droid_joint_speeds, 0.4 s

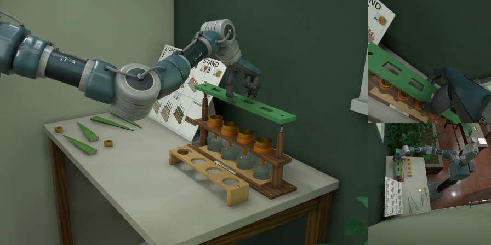R joints 65 28 -46 69 43 -74 20, 732 -172 223, 0 -1 -100, 100 9 0, 50, tips 15 13 124, 24 78 125, 7 78 125, -10 43 56, -22 41 51. Torso joints 768. Base. Camera 17 -1155 595, 44 82 -35, 88 -47 1

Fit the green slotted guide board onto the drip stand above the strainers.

[-0.03, 0.01, -0.01, 0.02, -0.03, 0.03, 0.03, 0.63, 0.000, 0.000, 0.000, 0.000, 0.000, 0.000, 0.000, 0.000, 0.000, 0.000, 0.000, 0.000, 0.000, 0.000, 0.000, 0.000, 0.000, 0.000, 0.000]
